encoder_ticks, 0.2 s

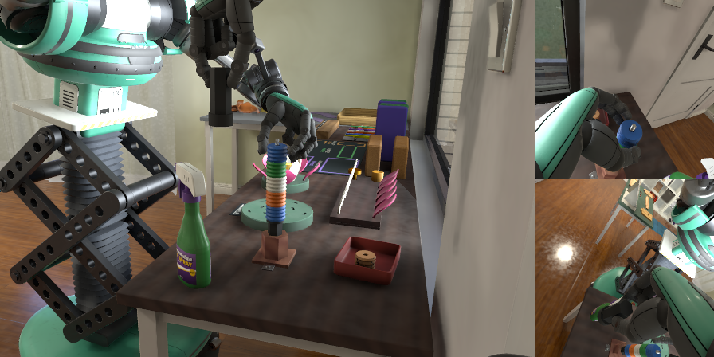R joints 134 28 -146 57 143 -115 -167, 522 -322 339, -1 -1 -100, -100 5 1, 10, tips 16 30 124, 15 64 125, 6 45 63, -10 43 56, -22 42 51. L joints 58 28 -66 107 28 -48 94, 523 -117 206, -1 -76 -64, -100 -1 2, 42, tips 15 -17 124, 24 -73 125, 6 -73 126, -10 -42 57, -22 -42 52. Torso joints 184. Base. Camera 800 -821 370, -38 88 -28, 92 40 2
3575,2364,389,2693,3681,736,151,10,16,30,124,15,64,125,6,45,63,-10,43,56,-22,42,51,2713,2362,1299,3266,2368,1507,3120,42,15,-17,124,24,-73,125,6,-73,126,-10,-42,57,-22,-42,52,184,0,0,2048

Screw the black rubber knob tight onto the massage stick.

3570,2358,415,2710,3684,744,185,0,17,41,121,17,53,122,6,45,63,-10,44,56,-21,41,51,2712,2369,1301,3272,2372,1508,3119,56,15,-10,124,24,-82,125,6,-82,126,-10,-40,62,-22,-40,57,185,0,0,2048
